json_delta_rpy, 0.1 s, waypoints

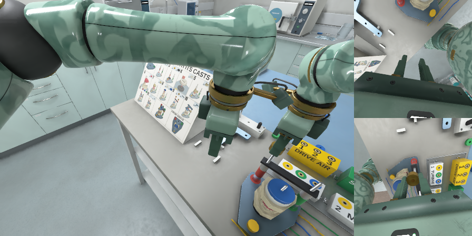R 378 -260 199, 0 -1 -100, 69 -72 0, 29. L 354 -87 240, 0 0 -100, -93 36 0, 32. Base. Head 0 42. Camera 139 0 514, 74 0 -67, 0 -100 0

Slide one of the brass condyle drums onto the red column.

{"right": {"position": {"x": 0.0, "y": -0.3, "z": -3.9}, "rotation": {"roll": 0.3, "pitch": 0.3, "yaw": 0.4}, "grip": 0.20}, "left": {"position": {"x": -0.2, "y": -0.6, "z": 0.1}, "rotation": {"roll": 0.0, "pitch": 0.1, "yaw": -0.5}}, "base": {"forward": 0.1, "left": -0.3, "turn_left": 0.0}, "head": {"pan": 0.1, "tilt": 0.1}}
